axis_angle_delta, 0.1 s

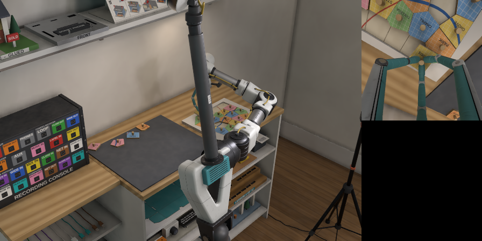R 557 -527 68, 6 1 -100, -6 100 0, 8, tips 0 -11 199, 8 5 199, -9 5 199. Base. Camera -839 1088 1332, 59 -61 -53, -72 -69 0

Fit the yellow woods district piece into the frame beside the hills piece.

position: 0.2 -3.0 -0.5; rotation: -0.36 -0.08 0.93 2.7; gripper: 0.0; thumb: 0.0 0.7 -0.3; index: -1.0 -0.6 -0.4; middle: 1.0 -0.6 -0.4
base: 0.0 0.0 0.0
